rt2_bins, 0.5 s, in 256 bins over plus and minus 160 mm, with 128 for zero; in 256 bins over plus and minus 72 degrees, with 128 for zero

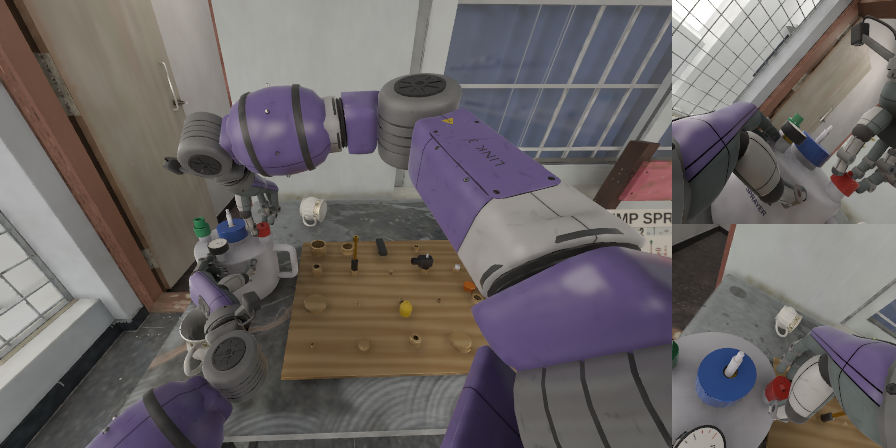R 607 -286 176, 0 -1 -100, 44 -90 0, 38, tips 15 21 124, 24 74 126, 6 74 125, -10 40 65. L 593 -201 132, 60 -79 -12, -79 -57 -21, 41, tips 18 -8 124, 15 -85 125, 6 -44 74, -10 -40 66. Base. Head -48 31. Camera 182 -67 443, 58 -64 -51, -74 -67 0

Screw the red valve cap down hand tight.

0 128 129 128 128 128 222 154 128 128 128 128 128 128 128 128 128 128 128 129 128 128 128 128 128 128 153 128 127 128 128 128 128 128 128 128 128 128 128 128 128 128 128 128
